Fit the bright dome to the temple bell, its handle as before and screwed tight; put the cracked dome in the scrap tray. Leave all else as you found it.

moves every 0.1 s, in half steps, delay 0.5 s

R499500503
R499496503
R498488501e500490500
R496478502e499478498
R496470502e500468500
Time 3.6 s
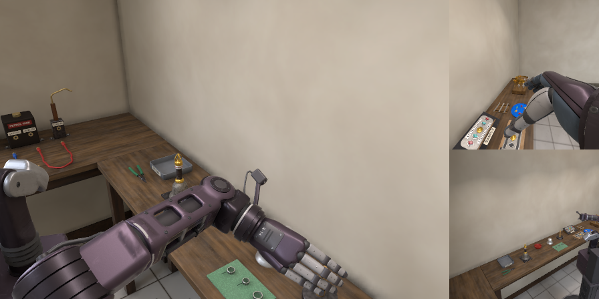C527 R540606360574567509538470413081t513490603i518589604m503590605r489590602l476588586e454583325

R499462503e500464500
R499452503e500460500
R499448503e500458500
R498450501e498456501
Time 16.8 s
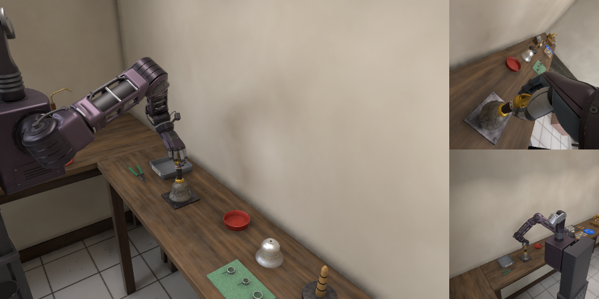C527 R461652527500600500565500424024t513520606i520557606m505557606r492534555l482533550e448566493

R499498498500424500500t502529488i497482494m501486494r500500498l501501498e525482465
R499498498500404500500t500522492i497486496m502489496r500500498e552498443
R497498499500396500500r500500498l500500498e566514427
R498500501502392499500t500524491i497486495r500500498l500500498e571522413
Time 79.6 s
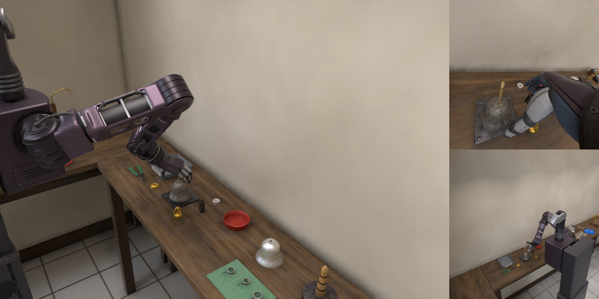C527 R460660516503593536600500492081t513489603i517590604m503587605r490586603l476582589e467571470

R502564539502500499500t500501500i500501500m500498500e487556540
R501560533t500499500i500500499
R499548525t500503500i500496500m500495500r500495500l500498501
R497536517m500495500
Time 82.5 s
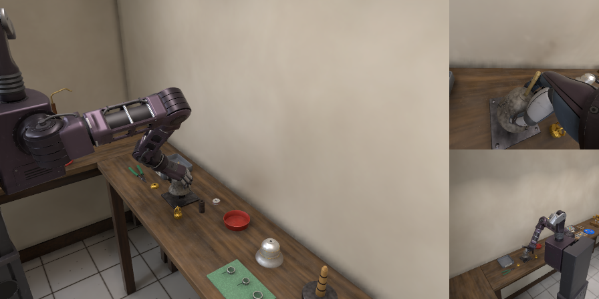C527 R461670527503593537600500492050t513507605i518569605m503570605r490563602l477565592e465581478

R496430502
R496434504
R491456518
R487482538
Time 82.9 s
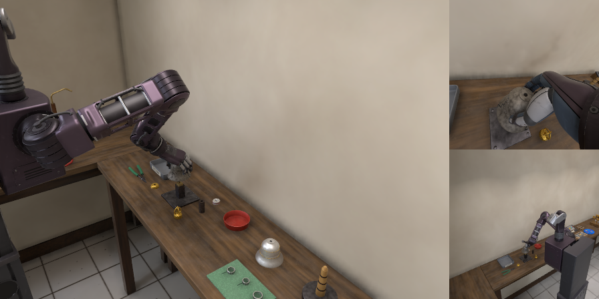C527 R461655526503593537600500492050t513507605i518569605m503570605r490563602l477565592e464568474

R480512563e476516555
R474534582e469536576
R470546591e466550580
R470546593e459556579
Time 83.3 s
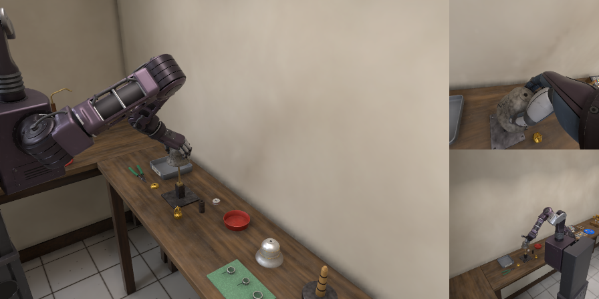C527 R461641527503593537600500492050t513507605i518569605m503570605r490563602l477565592e462557469

R470546593
R469546594e463580561
R468546592e468602552
R471548590e463610543
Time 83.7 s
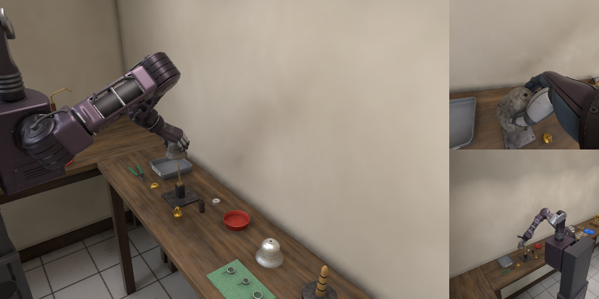C527 R457642539503593536600500492050t513507605i518569605m503570605r490563602l477565592e457560479

R477554579
R481564561e452612524
R487558538e466604508
R497546513t501531493r500498500e479568499
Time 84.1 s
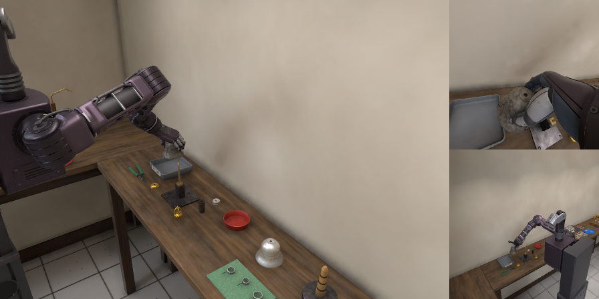C527 R451653560503593536600500492050t513507605i518569605m503569605r490563602l477565592e449575495

R501524502
R499508498
hold
hold
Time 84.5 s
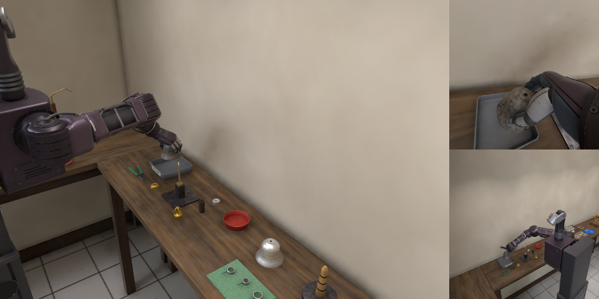C527 R446665578503593536600500493050t513507605i518569605m503569605r490563602l477565592e439598503

hold
hold
R499508498e498516496
R499522498e493530495
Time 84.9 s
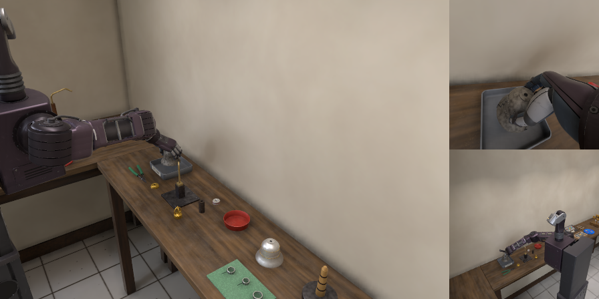C527 R446672579503593537600500492049t513507605i518569605m503570605r489563602l477565592e435607504

R498534496e488538495
R496538497e484540495
R497528499e485530496
R499514498e492518497
R499504498
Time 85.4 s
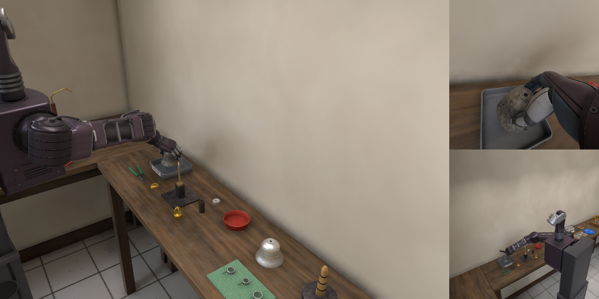C527 R446674579503593537600500492049t513507605i518569605m503570605r489563602l477565592e435608503

hold
hold
hold
R497500499
